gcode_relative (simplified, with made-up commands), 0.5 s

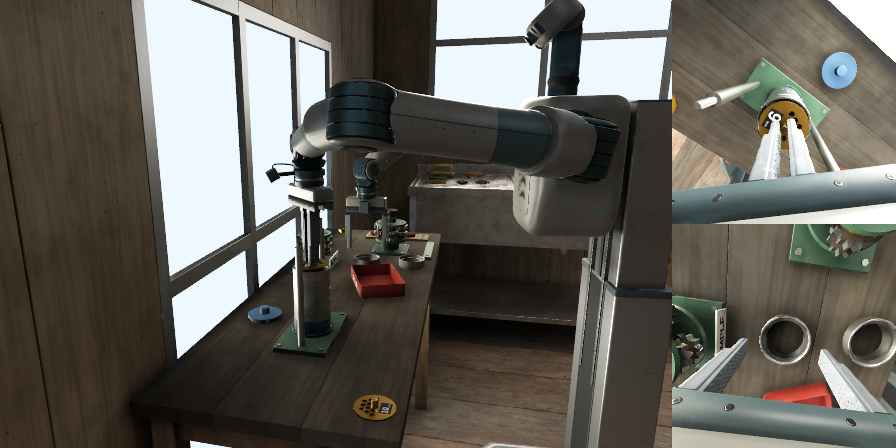R 535 -385 870, 0 1 -100, -100 8 0, 106. L 602 143 990, 0 0 -100, 65 -76 0, 11. Base. Camera 354 1205 1323, 17 -96 -23, -98 -17 -1

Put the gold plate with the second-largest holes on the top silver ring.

T1 G91 G1 X0.0 Y-2.5 Z-3.8
T2 G91 G1 X0.2 Y0.0 Z-0.1 A0.0 B0.0 C0.0 S0.3
